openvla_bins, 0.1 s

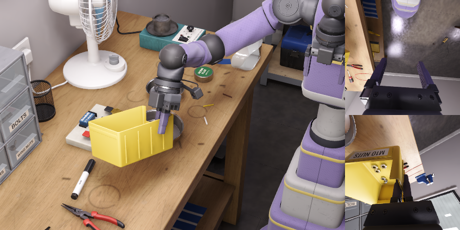R -31 33 1387, -18 97 15, 70 24 -68, 3. L 344 -93 1285, 1 77 64, 91 26 -33, 68. Camera 1072, -1 -77 -64

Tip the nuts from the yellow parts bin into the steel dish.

127 126 126 119 137 133 0 128 128 128 128 128 128 255
